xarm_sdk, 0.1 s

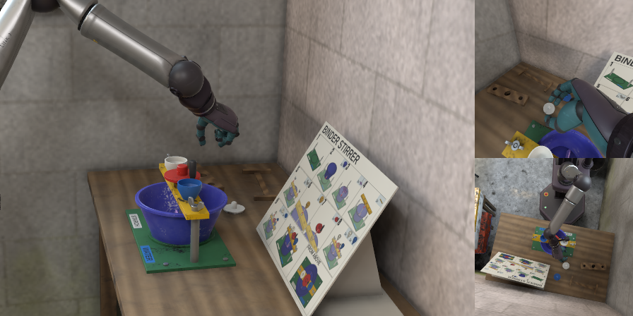R 643 12 197, -2 47 -88, 100 0 -2, 29, tips 15 24 124, 24 68 125, 6 68 125, -10 40 65, -21 39 59. Base. Camera -10 -1604 746, 39 87 -32, 92 -39 4
arm.set_servo_cartesian([643.3, 12.4, 196.8, -178.6, -28.3, 89.2])
arm.set_gripper_position(253)
arm.move_thumb(15.2, 24.0, 124.0)
arm.move_index(23.7, 67.5, 125.2)
arm.move_middle(6.4, 67.7, 124.7)
arm.move_ring(-9.8, 40.0, 65.5)
arm.move_little(-21.2, 39.1, 59.0)
base.move(0.0, 0.0, 0.0)

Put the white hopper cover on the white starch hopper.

arm.set_servo_cartesian([692.1, 23.1, 155.6, -179.0, -22.1, 73.8])
arm.set_gripper_position(199)
arm.move_thumb(15.5, 28.3, 123.9)
arm.move_index(23.6, 67.0, 124.9)
arm.move_middle(6.4, 67.3, 124.5)
arm.move_ring(-9.9, 40.0, 65.9)
arm.move_little(-21.0, 39.1, 58.9)
base.move(0.0, 0.1, 0.0)
